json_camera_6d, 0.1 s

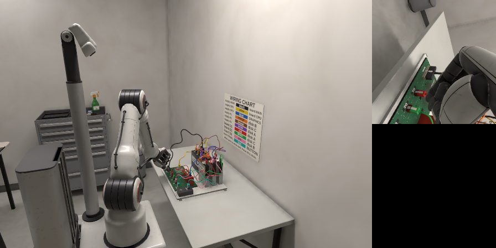R -119 297 1512, 58 70 42, -34 -26 90, 0, tips 30 62 114, 25 65 176, 9 62 106, -14 57 94, -32 55 85. Base. Camera 814, -1 -96 -29
{"arm": {"position": [-0.119, 0.297, 1.512], "rotation": [-0.738, 0.670, -0.083, -0.339, -0.261, 0.904], "gripper": 0.000, "thumb": [0.030, 0.062, 0.114], "index": [0.025, 0.065, 0.176], "middle": [0.009, 0.062, 0.106], "ring": [-0.014, 0.057, 0.094], "little": [-0.032, 0.055, 0.085]}, "base": [0.000, 0.000, 0.000]}

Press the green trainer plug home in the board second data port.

{"arm": {"position": [-0.114, 0.299, 1.513], "rotation": [-0.738, 0.671, -0.079, -0.339, -0.267, 0.902], "gripper": 0.000, "thumb": [0.031, 0.063, 0.114], "index": [0.024, 0.067, 0.176], "middle": [0.009, 0.062, 0.106], "ring": [-0.014, 0.057, 0.095], "little": [-0.032, 0.056, 0.085]}, "base": [0.000, 0.000, 0.000]}
